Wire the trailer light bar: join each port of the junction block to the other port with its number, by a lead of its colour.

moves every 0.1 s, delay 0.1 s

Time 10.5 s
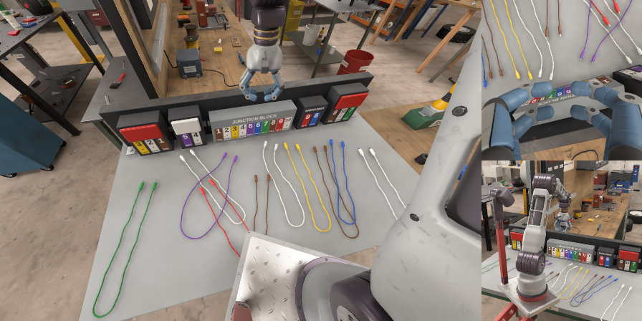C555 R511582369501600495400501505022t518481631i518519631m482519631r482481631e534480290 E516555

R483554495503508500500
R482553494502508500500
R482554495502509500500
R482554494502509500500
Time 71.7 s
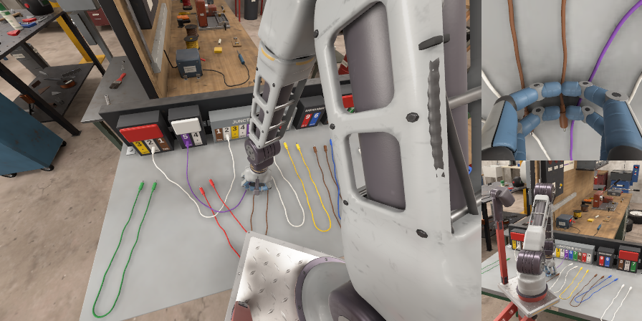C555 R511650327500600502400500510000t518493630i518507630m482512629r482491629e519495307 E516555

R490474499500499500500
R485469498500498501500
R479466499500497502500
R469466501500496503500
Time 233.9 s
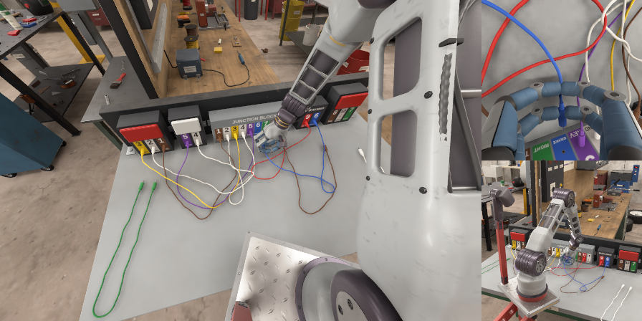C555 R521641367466594495408466481000t519493629i518505630m482510629r482489629e545503320 E516555

R496500519499501500500
R495501525
R496500524498500499500
R496500521
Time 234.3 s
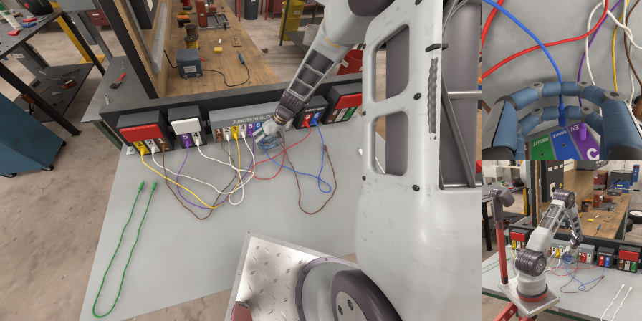C555 R519641375466594495408466482000t519493629i518505630m482510629r482489629e544507324 E516555

R497500516
R498500511
R499500507
R499500505
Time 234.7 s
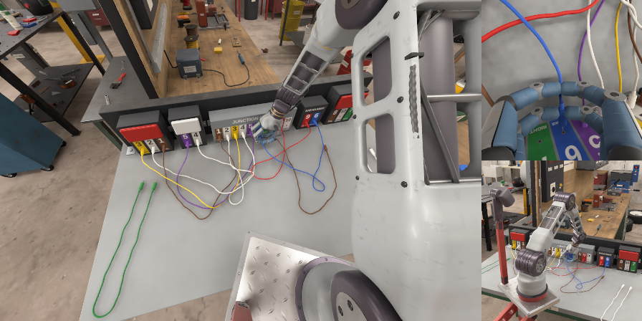C555 R518641380467594493408466482000t519493629i518505630m482510629r482489629e543510326 E516555

R499500505
R498500505
R499500505m500474481
R499500504
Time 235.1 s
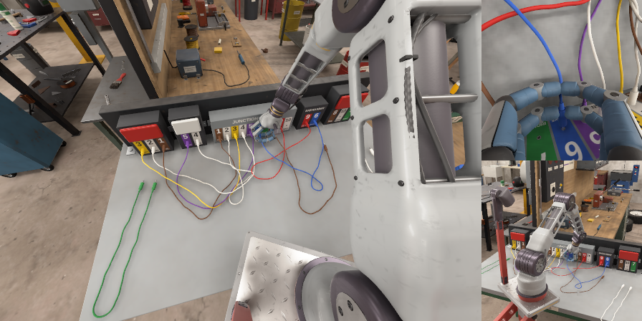C555 R518641383467594493408466482000t519493629i518505630m482510629r482489629e543511326 E516555

hold
hold
hold
R499499503
R499499506
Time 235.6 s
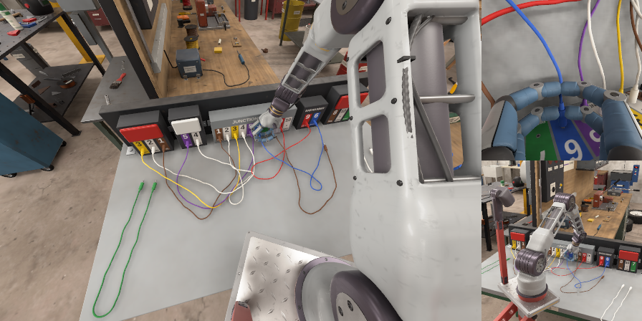C555 R518641383467594494408466482000t519493629i518505630m482510629r482489629e543511327 E516555

R498500508
R498500509
R498499508
R499499507
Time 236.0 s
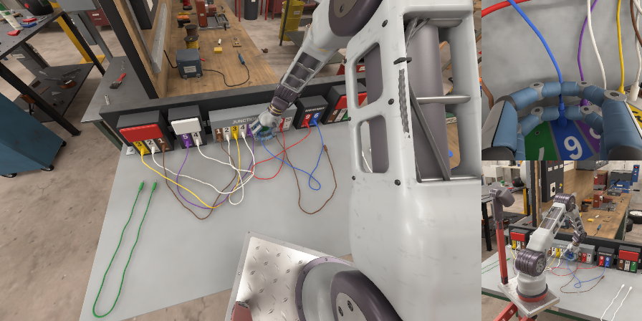C555 R517641385467594493408466482000t519493629i518505630m482510629r482489629e542512327 E516555

R499499508
hold
hold
R499499504
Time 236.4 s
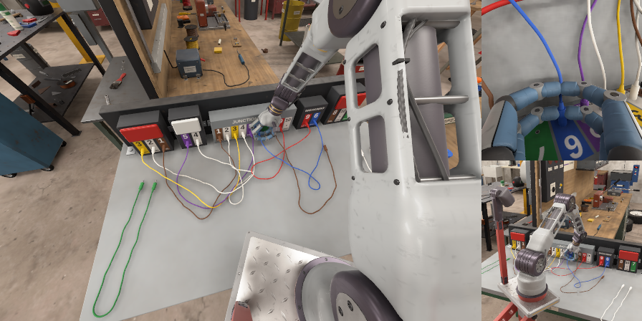C555 R517641385467594493408466482000t519493629i518505630m482510629r482489629e542512328 E516555

R500500501
R500500499
R500500497
hold
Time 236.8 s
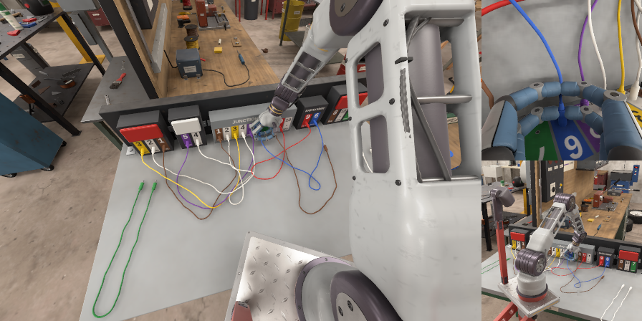C555 R517641385467594494408466482000t519493629i518505630m482510629r482489629e543511327 E516555

R500500498
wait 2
Rt500515488i500476480m500477483r500524483
R500500499t500505495i500490491m500488492r500512492
Rt500492500i500507499m500503500r500497500
R501499499t500488501i500514501m500509501r500492501
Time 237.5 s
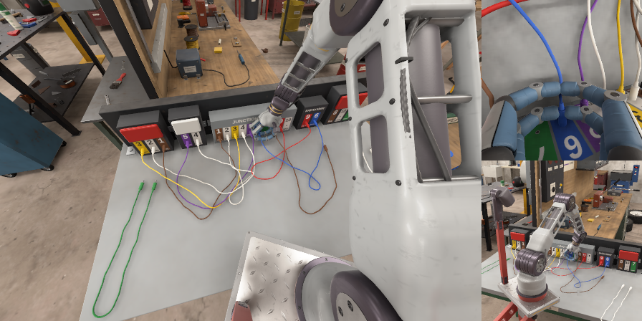C555 R517641385467594494408466482000t519491629i518506629m482511629r482488629e543512327 E516555

R502496499t499487502i500516502m500510502r500491502
R503493499t500493501i500511501
R505490498t500498501i500504501m500503501r500497501
R507488497t500501500
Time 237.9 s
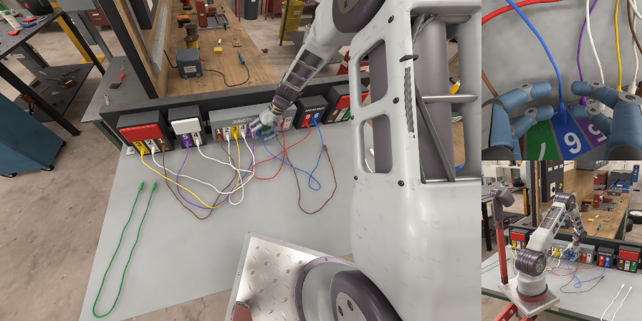C555 R518638384467594494408466482025t519480631i518520630m482520631r482480631e543510326 E516555

R510485496i500499500m500499500r500501500
R512484495
R517484494500501499500
R521486494500503498500
